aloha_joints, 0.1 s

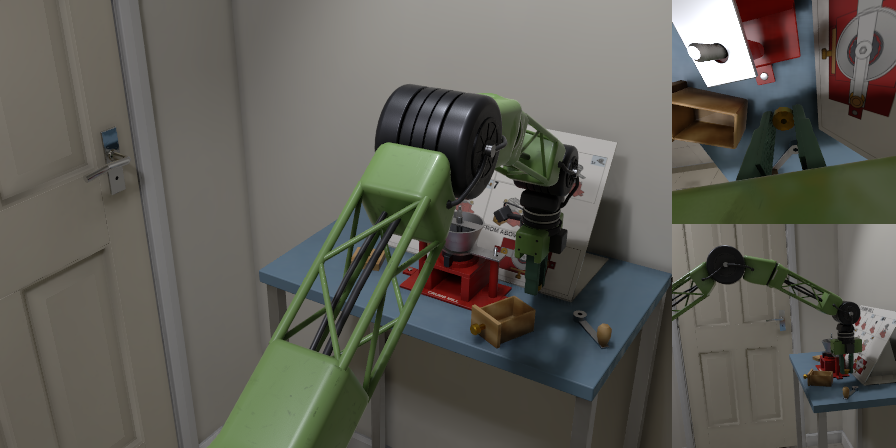R joints 9 54 66 0 60 91, 1054 -161 34, 0 0 -100, 99 -17 0, 23. Torso joints 580. Base. Camera -266 -352 832, 82 36 -45, 39 -92 -3
[0.161, 0.944, 1.154, 0.002, 1.044, 1.580, 0.22, 0.580, 0.000, 0.000, 0.000]

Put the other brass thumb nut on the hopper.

[0.151, 0.913, 1.123, 0.002, 1.107, 1.525, 0.15, 0.580, 0.000, 0.000, 0.000]
